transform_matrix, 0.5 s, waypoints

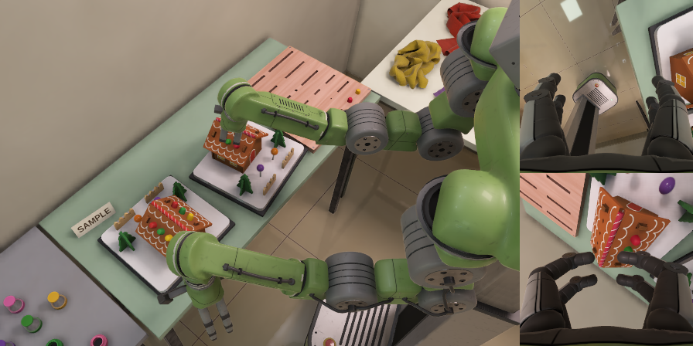R 608 -125 176, 29 -41 -87, -16 87 -46, 28, tips 18 -22 131, 18 22 131, -18 22 130, -18 -21 131. L 460 338 135, 0 -1 -100, 74 -67 0, 126, tips 18 74 147, 18 -74 147, -18 -74 147, -18 74 147. Base. Camera 236 586 1100, 21 -52 -83, -92 -38 0
right matrix: -0.942 -0.163 0.292 0.608 -0.277 0.870 -0.407 -0.125 -0.188 -0.464 -0.865 0.176; gripper: 0.028; thumb: 0.018 -0.022 0.131; index: 0.018 0.022 0.131; middle: -0.018 0.022 0.130; ring: -0.018 -0.021 0.131
left matrix: 0.672 0.740 -0.002 0.460 0.740 -0.672 -0.005 0.338 -0.005 0.002 -1.000 0.135; gripper: 0.126; thumb: 0.018 0.074 0.147; index: 0.018 -0.074 0.147; middle: -0.018 -0.074 0.147; ring: -0.018 0.074 0.147
base: 0.000 0.000 0.000

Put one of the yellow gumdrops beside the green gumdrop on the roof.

right matrix: -0.701 -0.680 0.217 0.528 -0.691 0.723 0.033 -0.228 -0.179 -0.127 -0.976 0.120; ring: -0.018 -0.022 0.131
left matrix: 0.672 0.740 -0.001 0.460 0.740 -0.672 -0.003 0.337 -0.003 0.001 -1.000 0.136
